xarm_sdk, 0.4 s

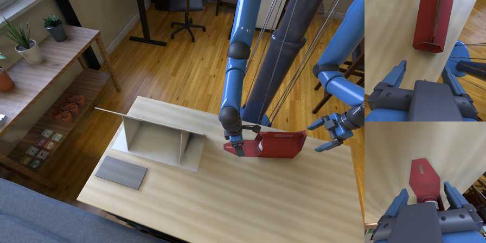R 543 41 39, -19 32 -93, -86 -51 0, 94. L 391 298 112, 19 -33 -93, -86 -51 0, 94. Base. Camera 1037 71 847, -46 -33 -82, -55 83 -2
right.set_servo_cartesian([542.8, 41.0, 38.7, -179.7, 21.9, -59.2])
right.set_gripper_position(848)
left.set_servo_cartesian([391.1, 298.5, 111.9, 179.9, -22.2, -59.1])
left.set_gripper_position(850)
base.move(0.0, 0.0, 0.0)

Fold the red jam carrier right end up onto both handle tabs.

right.set_servo_cartesian([539.3, 48.1, 15.9, -179.8, 21.9, -59.2])
left.set_servo_cartesian([391.3, 298.5, 111.7, 179.9, -22.2, -59.1])
base.move(0.0, -0.1, 0.0)
